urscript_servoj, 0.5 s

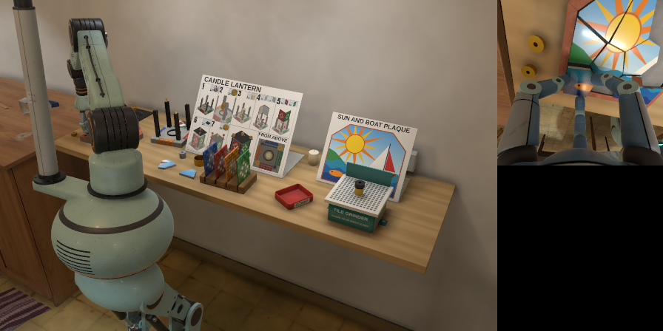R joints -52 51 73 -7 51 164, 367 489 53, 0 0 -100, -31 -95 0, 39, tips 0 -26 146, 24 14 147, -25 14 147. Torso joints 285. Base. Camera -868 -815 848, 78 38 -51, 43 -90 -2
servoj([-0.8996, 0.8956, 1.2717, -0.1257, 0.8962, 2.8596])
rq_move(186)
set_thumb([0.000, -0.026, 0.146])
set_index([0.024, 0.014, 0.147])
set_middle([-0.025, 0.014, 0.147])
set_torso([0.285])
set_base([0.000, 0.000, 0.0000])

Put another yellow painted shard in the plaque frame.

servoj([-0.8966, 0.9111, 1.2593, -0.1257, 0.8928, 2.8657])
rq_move(212)
set_thumb([0.000, -0.019, 0.144])
set_index([0.013, 0.008, 0.143])
set_middle([-0.013, 0.008, 0.143])
